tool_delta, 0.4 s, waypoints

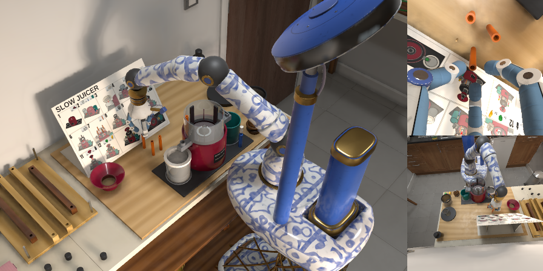R -232 1313 1310, 1 100 0, -64 0 -77, 28, tips 0 -22 147, 19 11 147, -19 11 146. Base. Camera 1433, 0 72 70, 100 0 0

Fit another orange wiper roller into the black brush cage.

R503502529499499500499t500500500i500501500m500500500 B500500500
